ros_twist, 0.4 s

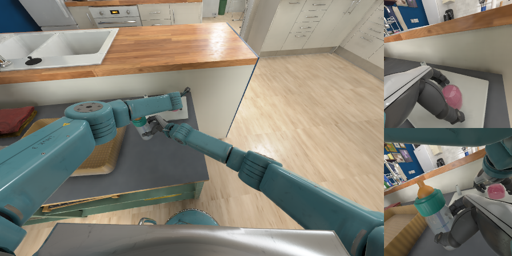R 522 233 61, -13 88 -45, 99 13 -2, 50, tips 16 13 124, 21 77 125, 6 78 125. L 708 119 35, 41 -25 -88, -53 -85 -1, 76, tips 15 -1 125, 21 -92 126, 4 -92 126. Base. Camera 170 1 561, 58 1 -81, 2 -100 0

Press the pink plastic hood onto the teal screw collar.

right_twist: {linear: {x: 0.000, y: 0.000, z: 0.000}, angular: {x: 0.00, y: 0.00, z: 0.00}}
right_gripper: {position: 0.035}
right_thumb: {thumb_x: 0.000, thumb_y: 0.000, thumb_z: 0.000}
right_index: {index_x: 0.000, index_y: 0.000, index_z: 0.000}
right_middle: {middle_x: 0.000, middle_y: 0.000, middle_z: 0.000}
left_twist: {linear: {x: 0.001, y: 0.000, z: -0.001}, angular: {x: 0.00, y: 0.00, z: 0.00}}
left_gripper: {position: 0.069}
left_thumb: {thumb_x: 0.001, thumb_y: -0.009, thumb_z: 0.000}
left_index: {index_x: 0.003, index_y: 0.010, index_z: 0.000}
left_middle: {middle_x: 0.000, middle_y: 0.014, middle_z: 0.000}
cmd_vel: {linear: {x: 0.000, y: 0.000}, angular: {z: 0.000}}
